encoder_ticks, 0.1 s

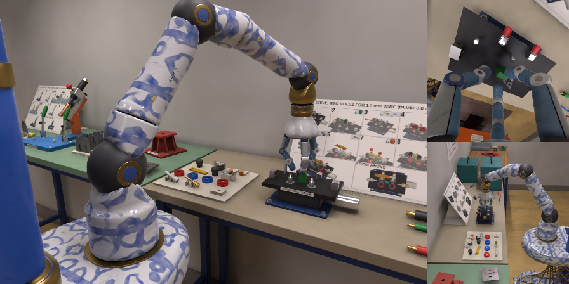R joints 17 29 -15 91 7 60 58, 498 -235 98, 1 -3 -100, -3 -100 3, 26, tips 0 -21 146, 18 11 146, -18 11 146. Torso joints 503. Base. Camera -300 -450 389, 82 52 -26, 53 -85 -2
2236,2373,1875,3086,2130,2728,2709,26,0,-21,146,18,11,146,-18,11,146,503,0,0,2048

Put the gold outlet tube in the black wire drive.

2177,2269,1862,3224,2129,2616,2799,27,0,-21,146,18,11,146,-18,11,146,503,0,0,2048
